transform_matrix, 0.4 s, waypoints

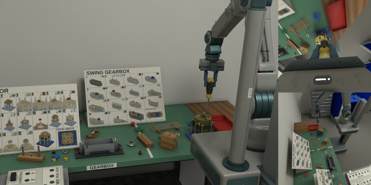R 482 11 270, -3 0 -100, -21 -98 0, 31. Base. Camera -1018 715 846, 91 -21 -36, -22 -97 2
matrix: 0.977 -0.210 -0.032 0.482 -0.210 -0.978 0.005 0.011 -0.033 0.002 -0.999 0.270; gripper: 0.031
base: 0.000 0.000 0.000

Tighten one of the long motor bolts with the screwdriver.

matrix: 0.404 -0.915 -0.024 0.480 -0.914 -0.404 0.035 0.010 -0.041 0.008 -0.999 0.266; gripper: 0.022
